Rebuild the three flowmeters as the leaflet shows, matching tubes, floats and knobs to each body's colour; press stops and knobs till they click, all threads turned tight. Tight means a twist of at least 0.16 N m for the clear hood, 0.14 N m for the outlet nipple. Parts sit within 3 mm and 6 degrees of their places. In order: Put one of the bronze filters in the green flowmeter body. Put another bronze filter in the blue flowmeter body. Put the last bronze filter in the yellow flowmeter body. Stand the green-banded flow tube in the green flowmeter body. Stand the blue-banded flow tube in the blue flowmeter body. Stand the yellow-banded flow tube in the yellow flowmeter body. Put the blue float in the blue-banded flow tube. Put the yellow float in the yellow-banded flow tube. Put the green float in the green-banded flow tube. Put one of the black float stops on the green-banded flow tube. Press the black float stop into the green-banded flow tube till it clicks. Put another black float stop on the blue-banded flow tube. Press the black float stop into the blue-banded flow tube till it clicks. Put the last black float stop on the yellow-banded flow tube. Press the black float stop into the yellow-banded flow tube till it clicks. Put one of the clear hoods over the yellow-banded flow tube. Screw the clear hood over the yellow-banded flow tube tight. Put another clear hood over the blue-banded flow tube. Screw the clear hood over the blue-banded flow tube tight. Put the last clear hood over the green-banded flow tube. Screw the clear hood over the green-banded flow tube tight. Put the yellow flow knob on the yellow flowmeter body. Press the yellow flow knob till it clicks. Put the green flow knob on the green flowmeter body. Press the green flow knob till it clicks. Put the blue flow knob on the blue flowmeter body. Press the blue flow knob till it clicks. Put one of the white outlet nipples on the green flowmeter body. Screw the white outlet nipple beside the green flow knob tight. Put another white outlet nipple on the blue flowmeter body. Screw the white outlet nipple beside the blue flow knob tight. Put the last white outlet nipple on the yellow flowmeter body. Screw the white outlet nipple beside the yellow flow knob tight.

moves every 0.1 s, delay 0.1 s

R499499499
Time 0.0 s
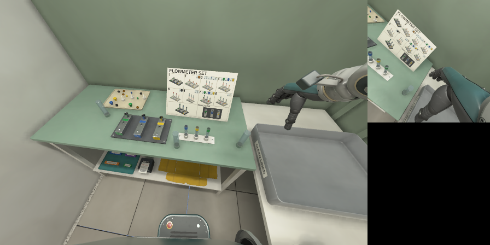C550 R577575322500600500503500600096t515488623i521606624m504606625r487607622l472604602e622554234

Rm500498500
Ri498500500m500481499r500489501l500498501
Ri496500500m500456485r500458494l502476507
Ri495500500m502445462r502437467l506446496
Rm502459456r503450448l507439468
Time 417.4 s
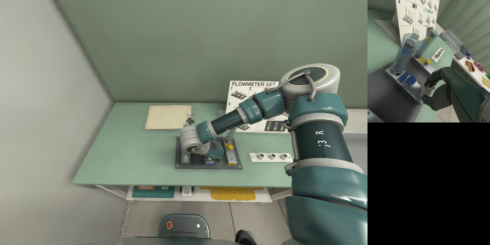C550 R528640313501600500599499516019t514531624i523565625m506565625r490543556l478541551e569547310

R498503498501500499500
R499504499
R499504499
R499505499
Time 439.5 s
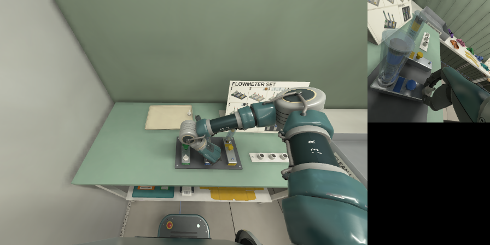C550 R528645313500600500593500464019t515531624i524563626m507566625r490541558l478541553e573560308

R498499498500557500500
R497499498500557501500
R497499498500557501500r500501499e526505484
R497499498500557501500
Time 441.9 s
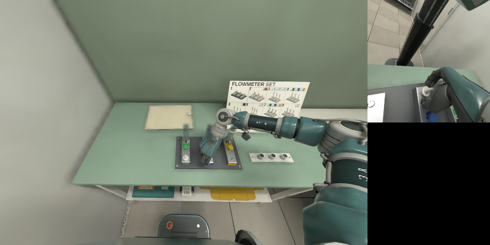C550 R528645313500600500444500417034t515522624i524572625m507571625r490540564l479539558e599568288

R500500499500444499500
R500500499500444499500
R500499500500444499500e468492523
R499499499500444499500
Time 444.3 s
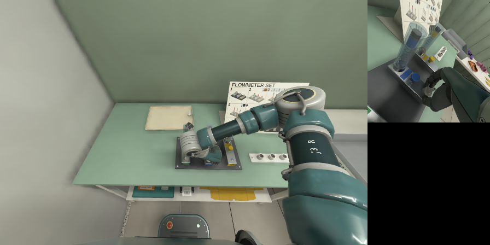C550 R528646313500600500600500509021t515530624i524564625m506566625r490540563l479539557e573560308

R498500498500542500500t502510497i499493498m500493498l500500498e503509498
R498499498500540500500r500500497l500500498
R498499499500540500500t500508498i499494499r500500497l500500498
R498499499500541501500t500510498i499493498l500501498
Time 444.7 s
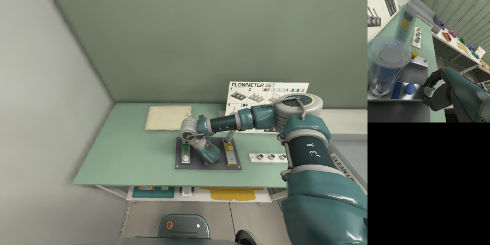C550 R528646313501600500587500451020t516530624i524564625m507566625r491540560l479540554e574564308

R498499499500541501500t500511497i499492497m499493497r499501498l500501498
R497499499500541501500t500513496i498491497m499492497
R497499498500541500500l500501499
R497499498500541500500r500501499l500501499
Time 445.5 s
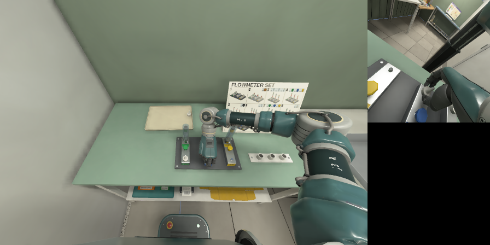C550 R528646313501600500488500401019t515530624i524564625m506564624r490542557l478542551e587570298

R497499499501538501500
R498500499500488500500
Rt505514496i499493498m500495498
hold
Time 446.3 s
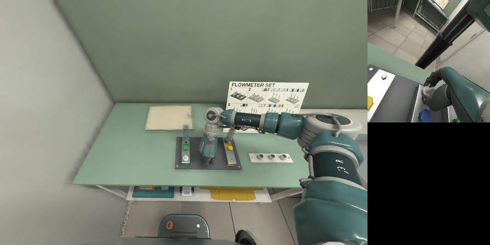C550 R528646313501600499476499403019t516530624i525564625m506564624r490543556l478542551e591570296

R499500499501521500500t499509498i498494498m500498499
R499499499501524500500t500510497i498493498m500497499
R498499499501521500500t503512497i498493498m500496499
R497500499500513500500t505514496i498492498m500494498
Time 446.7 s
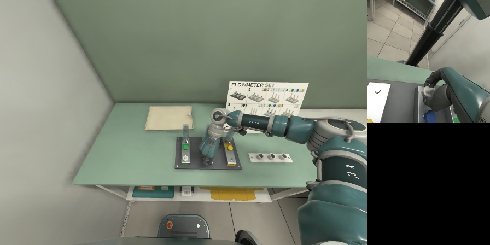C550 R528646313501600499450500413019t511530624i524563625m506565624r490543556l478542551e595570292

Rt507514496i498493498
R497499500
Rt508514496
R499500499500500500500
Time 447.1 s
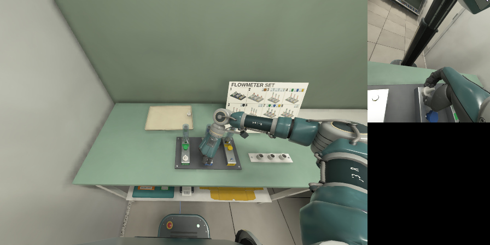C550 R528646313501600499444500417019t511530624i524563625m506565624r490543556l478542551e597570290

hold
Rt509514496
hold
hold
Rt510515496
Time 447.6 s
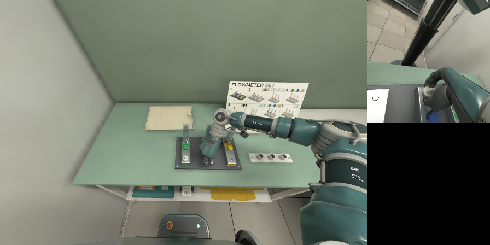C550 R528646313501600499444500417019t512530624i524563625m506565624r490543556l478542551e597570290

hold
hold
Rt508512497i498494498m500495498
Rt503505499i499498499m500498499
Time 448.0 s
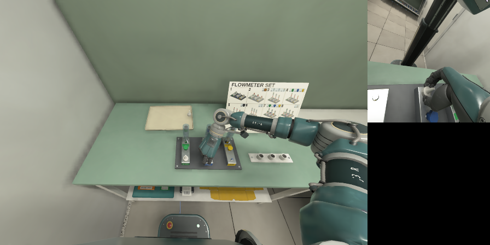C550 R528646313501600499444500417019t512529624i524563625m506565624r490543556l478542551e597570290

R498499499501500500500t500499500i500501500m500501500
Rt500499500i500501500m500501500
R498499500t500498500i500502500m500502500
Rt500498500i500502500m500503500
Rt501495500i500505500m500505500r500499501l500500501
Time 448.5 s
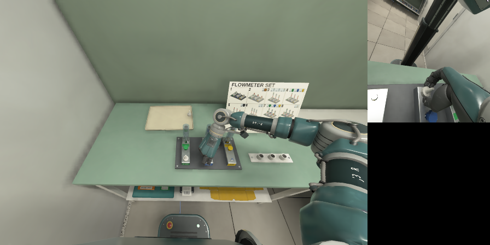C550 R528646313501600499444500417024t512527624i525565625m506566624r490543556l478542551e598570290

R499500499t502496500i499505500r500498504
Rt502497500r500499503l501498505
Rt502499500r500499506l500499503
Rm500501500r500499505l501497504
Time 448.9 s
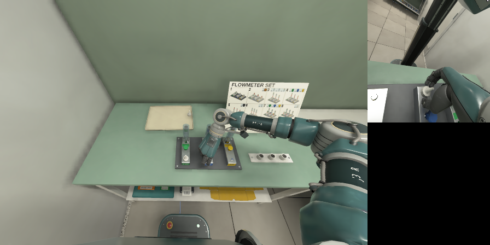C550 R528646313501600499444500417033t513523624i524571625m506571624r490541559l479540554e598570290

Rm500501501r500500504l501498503
Rr500500502l501499503
Rr500500502
R499499499
R499494499l500500501
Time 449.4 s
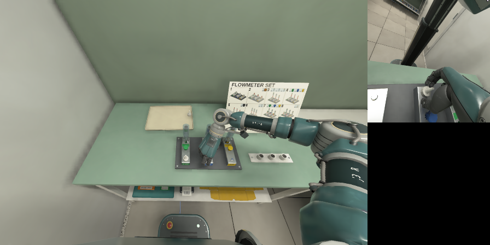C550 R528646313501600499444500417034t514523624i524571625m506572625r490541565l479539558e598570290

R499487499r500500501
R500476499
R500466499500499500500t501498501i500502501m500501500
R499455500500488500500
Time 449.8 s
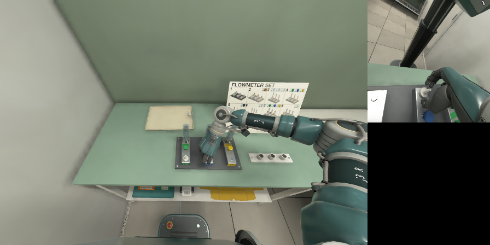C550 R528641313501600499444500417034t514523624i524571625m506572625r490541566l479538559e599568289

R498448502500476500500i500501500
R496446508500466499500
R495447515500461499500
R492455523500458499500
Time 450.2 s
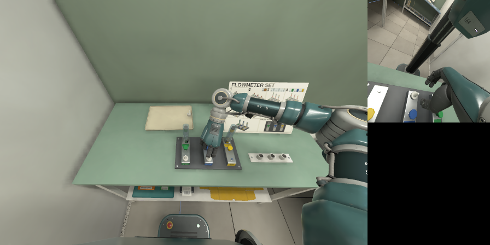C550 R528621315501600500469500405037t515521625i524572625m506573625r490541566l479538559e595560294

R491464530500458499500e456456529
R490476536500458499500e449444526
R489484540500458499500e446446520
R489495540500458499500e446459515
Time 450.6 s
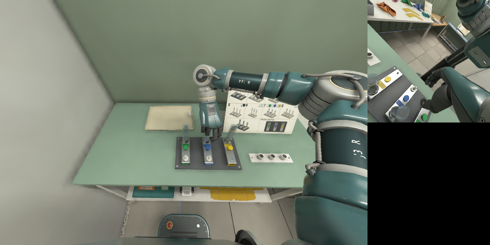C550 R525606326500600501528501404037t515521625i524572625m506573625r490541566l479538559e579544305

R490500540500458499500e447466511
R490505540500458499500e455481508
R490507539500458500500e466495507
R489509538501458500500
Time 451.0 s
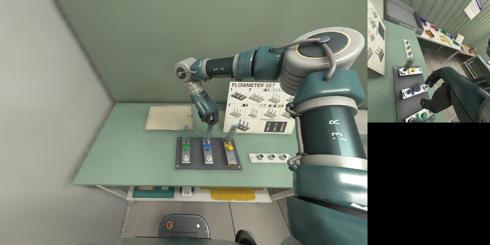C550 R522605343501600500577500436037t515521625i524572625m506573625r490541566l479538559e558530309

R489510538501458500500e484509506
R489511538501458500500e489510505
R489511538501458500500
R488512538501458500500
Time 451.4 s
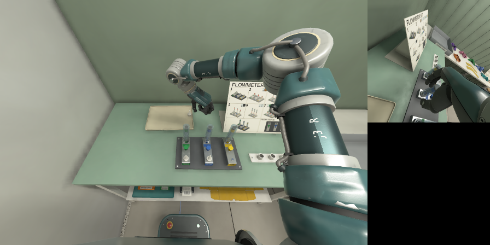C550 R518609359500600500599500489037t515521625i524572625m506573625r490541566l479538559e551532312

R487513538501458500500e504517504
R487515538501458500500
R488516539501458500500
R486519539501457500500e510525503
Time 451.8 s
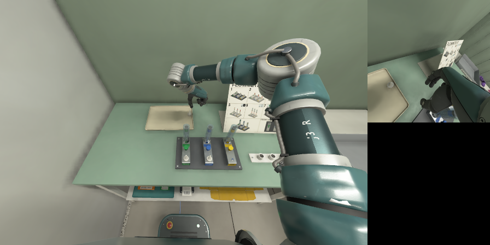C550 R514614375500600500589500546037t515521625i524572625m506573625r490541566l479538559e551537313

R485524538501457500500e510532504
R488533534501459500500e508532503
R489539529501461501500
R492542519501466501500
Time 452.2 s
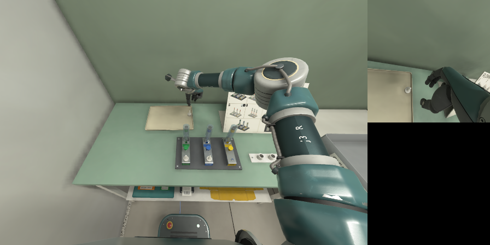C550 R509623391501600500548500588037t515521625i524572625m506573625r490541566l479538559e554546314

R494540511501471501500
R497535505501479501500
R498529501501486501500
R499520499501492501500
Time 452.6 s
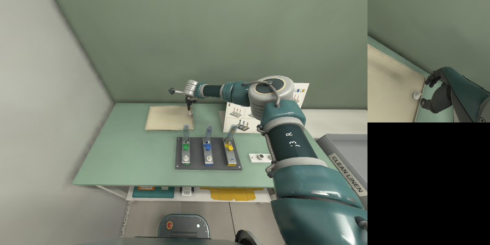C550 R507639397501600500508500600037t515521625i524572625m506573625r490541566l479538559e555557314

R499512499
R499506499
hold
hold
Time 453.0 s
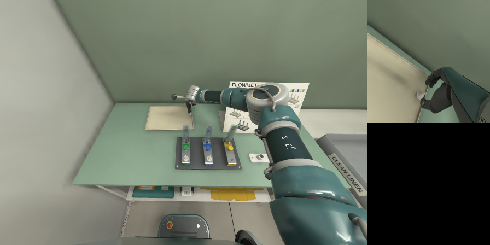C550 R507645398500600500501500600037t515521625i524572625m506573625r490541566l479538559e555561314

hold
hold
R499503498
R500508499
R500515499
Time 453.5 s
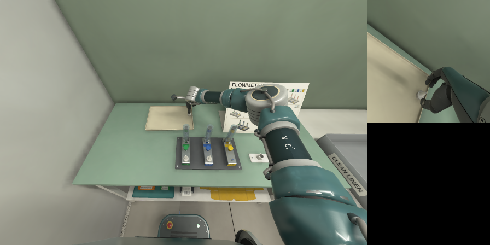C550 R507646397500600501501499600037t515521625i524572625m506573625r490541566l479538559e555562314

R500518499
R500519498
R500515499t500505500i500498500m500497500
R499511498t500507500i500495500m500495500
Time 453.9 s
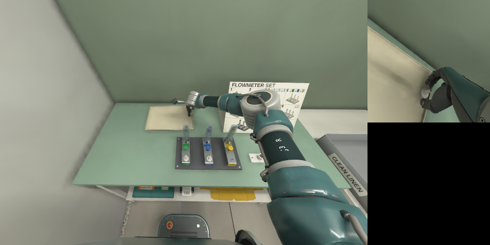C550 R507653398500600500501500600037t515521625i524572625m506573625r490541566l479538559e554566314

R499506499t500507499m500495500
R499502499t500506499i500495500m500494500
Rt500505500i500495500m500494500
R499500498t500501500i500495500m500499500
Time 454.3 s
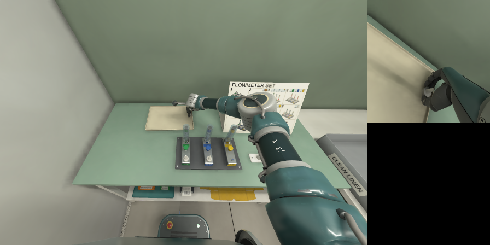C550 R507656398500600501501499600023t515528624i524566625m506567626r490541566l479538559e553569314

Rt500498500i500495500
Rt500502499i500499500m500497499
Rt500509498i499498499m500494498r500500499l500501499
Rt501515497i499497499m500493498r500500497l501500497
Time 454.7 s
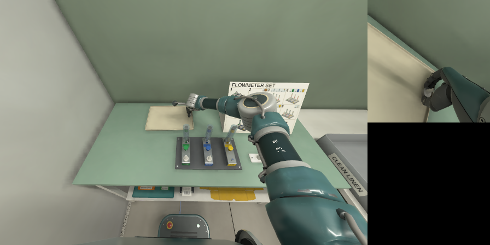C550 R507656398500600501501499600022t515528624i524563626m507566626r490541566l479539559e553569314

Ri499496499l501500497
R499498499r500500497l501501497
R499493499i499495498m499493497r500500497l501500497
R500486499500501500500m499492497l500500498
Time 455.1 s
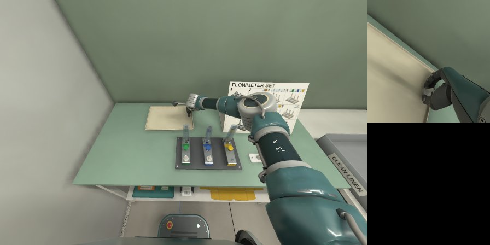C550 R507656398500600501501499600019t515530625i523564626m507566626r490541562l479539556e553569314

R501474497500504500500t501512496r500500497l500500498
R503463494500507500500t501513496l500501498
R508455489500509499500r500500497
R515452483500512499500t501514496i500494498m500492497l500501498
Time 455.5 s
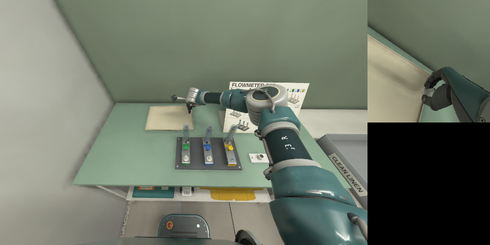C550 R508644396500600501508499600019t516530624i523563625m506565626r491541559l479540553e556562314

R522454475500514500500t501515495i499493498m500491497r499501498
R528460468499516500500t501516495i499493498l500501499
R532468462499517500500
R533474459499518500500r500501499l500501500
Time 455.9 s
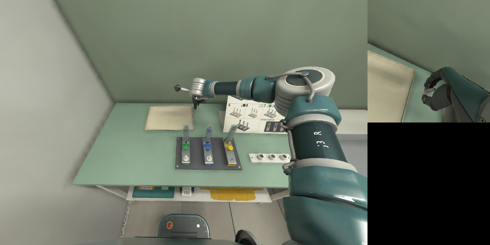C550 R518627386500600501528499596019t516530624i523563625m506565626r490541557l479541551e568548310

R533478456499519500500
R531480454499520500500
R528481452499520499500
R526483451499519499500
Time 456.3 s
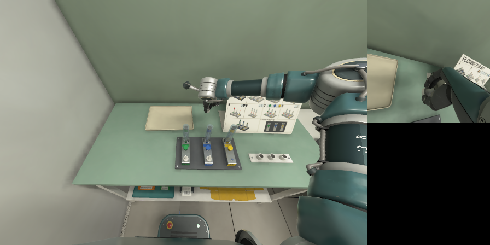C550 R531617368499600502553499585019t516530624i524563625m506565626r490542556l478542551e581540302

R525484450499519500500
R524485449499520500500
R523486448499520500500e519492478
R523488448499520499500
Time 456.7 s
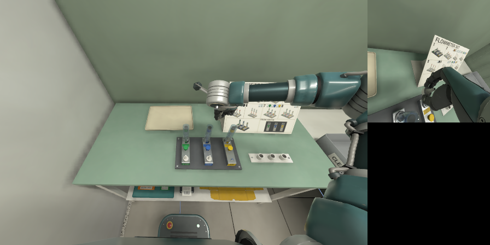C550 R541611348499600502574499567019t516530624i524563625m506565626r490542556l478542551e591536294

R523494446498520499500
R522500446498519500500
R521515449499518500500
R519528455499518500500
